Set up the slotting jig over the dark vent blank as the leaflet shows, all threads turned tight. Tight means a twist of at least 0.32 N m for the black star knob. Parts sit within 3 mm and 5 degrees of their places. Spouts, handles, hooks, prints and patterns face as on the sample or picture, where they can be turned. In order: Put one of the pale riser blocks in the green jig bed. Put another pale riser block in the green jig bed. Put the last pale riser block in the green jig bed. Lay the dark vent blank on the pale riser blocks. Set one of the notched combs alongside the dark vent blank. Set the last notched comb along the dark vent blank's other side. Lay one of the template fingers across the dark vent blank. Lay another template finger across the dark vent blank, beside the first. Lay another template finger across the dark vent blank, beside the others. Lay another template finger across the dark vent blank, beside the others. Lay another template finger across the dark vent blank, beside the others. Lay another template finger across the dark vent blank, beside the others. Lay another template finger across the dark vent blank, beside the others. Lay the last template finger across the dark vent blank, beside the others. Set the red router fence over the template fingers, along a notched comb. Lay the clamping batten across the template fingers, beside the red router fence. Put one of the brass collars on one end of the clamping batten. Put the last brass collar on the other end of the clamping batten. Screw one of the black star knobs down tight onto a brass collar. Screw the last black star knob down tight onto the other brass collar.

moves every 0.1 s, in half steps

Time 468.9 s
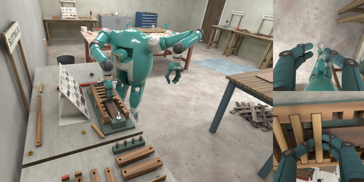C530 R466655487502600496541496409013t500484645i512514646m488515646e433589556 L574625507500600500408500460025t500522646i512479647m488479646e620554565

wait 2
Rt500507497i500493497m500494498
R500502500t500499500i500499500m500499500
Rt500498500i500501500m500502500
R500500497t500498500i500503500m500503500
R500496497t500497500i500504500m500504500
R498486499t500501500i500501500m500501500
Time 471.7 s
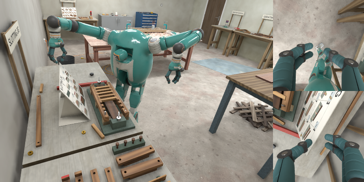C530 R378601511498600496437496422030t500476645i512523646m488523646e384560584 L574625507500600500408500460025t500522646i512479647m488479646e620554565

R398510533499532502500e476502529
R401520536500532500500e476510527
R404534538500530500500e474516525
R408548536502526501500
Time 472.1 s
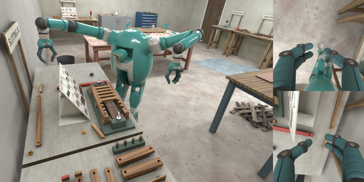C530 R357606519498600497421496439030t500476645i512523646m488523646e378562590 L574625507500600500408500460025t500522646i512479647m488479646e620554565

R414550539499524502500
R422562539500522500500
R427570539500518500500
R432576535499516502500
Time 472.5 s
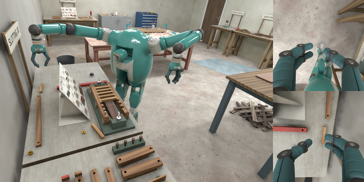C530 R342618526497600497413496450030t500476645i512523646m488523646e373569595 L574625507500600500408500460025t500522646i512479647m488479646e620554565

R440582536500514503500
R445588535502512501500
R455592530500510500500
R463596527500508500500e491542508
